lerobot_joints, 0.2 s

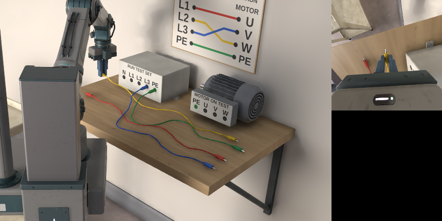R joints 8 49 -2 70 3 60 -44, 690 -100 68, 1 1 -100, 56 -83 0, 11. Torso joints 509. Base. Camera -1280 -162 863, 89 -10 -44, -8 -100 5
{"j1.pos": 8.1, "j2.pos": 49.1, "j3.pos": -2.0, "j4.pos": 70.3, "j5.pos": 2.5, "j6.pos": 60.1, "j7.pos": -44.4, "grip.pos": 10, "t1.pos": 509.3, "forward.pos": 0.0, "left.pos": 0.0, "turn_left.pos": 0.0}

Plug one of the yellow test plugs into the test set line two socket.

{"j1.pos": 7.4, "j2.pos": 45.6, "j3.pos": -4.2, "j4.pos": 74.6, "j5.pos": 4.0, "j6.pos": 59.6, "j7.pos": -37.0, "grip.pos": 0, "t1.pos": 509.3, "forward.pos": 0.0, "left.pos": 0.0, "turn_left.pos": 0.0}
